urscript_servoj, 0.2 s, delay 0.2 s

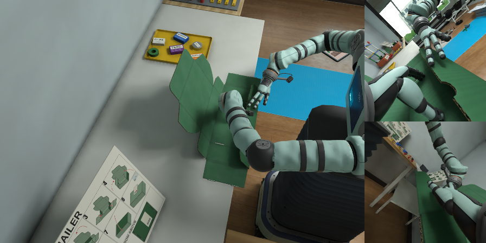R joints 17 56 -28 123 93 -45 -24, 390 -131 808, 14 36 -92, 33 86 39, 25, tips 47 87 62, 22 118 85, -1 131 82. L joints 85 32 -84 83 119 -47 -20, 478 -59 814, -9 -4 -100, -4 100 -4, 81, tips 14 7 102, 17 -89 104, 4 -90 105. Torso joints 202. Base. Camera 485 774 1812, 15 -58 -80, -96 -27 1
servoj([0.3004, 0.9850, -0.4974, 2.1439, 1.6277, -0.7902, -0.4235]) # right
rq_move(176) # right
set_thumb([0.047, 0.087, 0.062]) # right
set_index([0.022, 0.118, 0.085]) # right
set_middle([-0.001, 0.131, 0.082]) # right
servoj([1.4869, 0.5642, -1.4745, 1.4423, 2.0788, -0.8140, -0.3421]) # left
rq_move(0) # left
set_thumb([0.014, 0.007, 0.102]) # left
set_index([0.017, -0.089, 0.104]) # left
set_middle([0.004, -0.090, 0.105]) # left
set_torso([0.202])
set_base([0.000, 0.000, 0.0000])

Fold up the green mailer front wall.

servoj([0.0995, 1.1491, -0.3906, 2.4018, 1.5704, -0.7739, -0.3241]) # right
rq_move(189) # right
set_index([0.022, 0.120, 0.082]) # right
set_middle([-0.004, 0.122, 0.092]) # right
servoj([1.5186, 0.5933, -1.4967, 1.5016, 2.0557, -0.8151, -0.2788]) # left
rq_move(1) # left
set_thumb([0.015, 0.007, 0.103]) # left
set_middle([0.004, -0.084, 0.106]) # left
set_torso([0.201])
set_base([0.000, 0.000, -0.0004])
